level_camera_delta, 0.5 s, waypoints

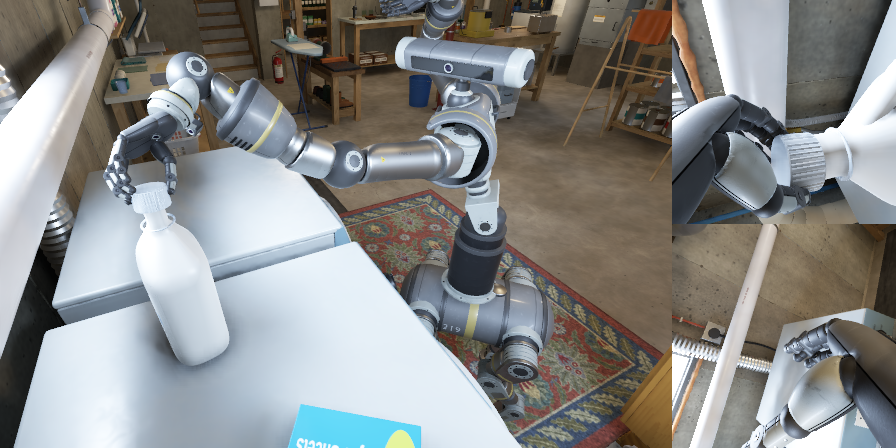R 171 59 1222, -63 -3 -77, -72 40 57, 81, tips 13 -10 103, 18 89 104, 3 90 105, -11 90 102, -24 88 86. L -275 257 463, 30 67 -68, 90 5 44, 42, tips 10 -14 104, 18 -69 105, 4 -68 106, -10 -61 102, -23 -62 92. Camera 563, -1 57 82, 100 2 0

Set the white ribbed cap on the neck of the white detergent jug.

R499500499 L500502498502499501485t504468490i499521496m500513497l500500500
